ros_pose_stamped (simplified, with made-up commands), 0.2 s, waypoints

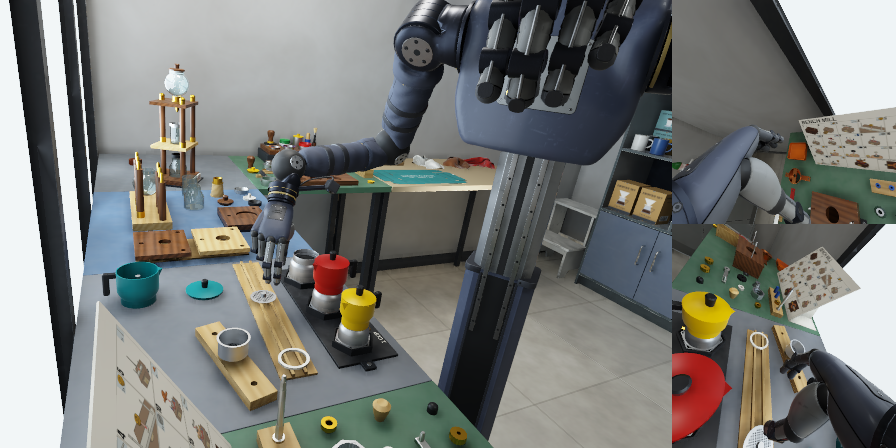R 266 -394 117, 0 0 -100, 92 39 0, 69, tips 15 5 124, 24 89 125, 6 89 125, -10 40 66, -21 39 59. L 630 39 537, 0 0 -100, -100 0 0, 96, tips 15 12 123, 21 -106 124, 4 -106 125, -13 -107 122, -28 -104 102. Base. Camera 949 86 538, -83 -43 -35, -50 86 11
right_pose: {position: {x: 0.2655, y: -0.3943, z: 0.1166}, orientation: {x: -0.551, y: -0.834, z: 0.003, w: 0.000}}
right_gripper: {position: 0.0693}
right_thumb: {thumb_x: 0.0146, thumb_y: 0.0046, thumb_z: 0.1244}
right_index: {index_x: 0.0241, index_y: 0.0889, index_z: 0.1255}
right_middle: {middle_x: 0.0061, middle_y: 0.0890, middle_z: 0.1252}
right_ring: {ring_x: -0.0098, ring_y: 0.0403, ring_z: 0.0661}
right_little: {little_x: -0.0211, little_y: 0.0390, little_z: 0.0595}
left_pose: {position: {x: 0.6297, y: 0.0395, z: 0.5367}, orientation: {x: 0.707, y: -0.707, z: 0.000, w: 0.000}}
left_gripper: {position: 0.0960}
left_thumb: {thumb_x: 0.0151, thumb_y: 0.0120, thumb_z: 0.1231}
left_index: {index_x: 0.0211, index_y: -0.1057, index_z: 0.1242}
left_middle: {middle_x: 0.0040, middle_y: -0.1062, middle_z: 0.1253}
left_ring: {ring_x: -0.0125, ring_y: -0.1069, ring_z: 0.1215}
left_little: {little_x: -0.0281, little_y: -0.1044, little_z: 0.1022}
base: {forward: 0.0000, left: 0.0000, turn_left: 0.000}

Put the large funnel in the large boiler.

right_pose: {position: {x: 0.3207, y: -0.3824, z: 0.1135}, orientation: {x: -0.552, y: -0.834, z: 0.002, w: -0.002}}
right_gripper: {position: 0.0695}
right_thumb: {thumb_x: 0.0145, thumb_y: 0.0049, thumb_z: 0.1244}
right_index: {index_x: 0.0241, index_y: 0.0891, index_z: 0.1255}
right_middle: {middle_x: 0.0061, middle_y: 0.0888, middle_z: 0.1251}
right_ring: {ring_x: -0.0098, ring_y: 0.0406, ring_z: 0.0653}
right_little: {little_x: -0.0209, little_y: 0.0389, little_z: 0.0595}
left_pose: {position: {x: 0.6302, y: 0.0394, z: 0.5362}, orientation: {x: 0.707, y: -0.707, z: -0.001, w: 0.000}}
base: {forward: 0.0001, left: -0.0001, turn_left: 0.000}
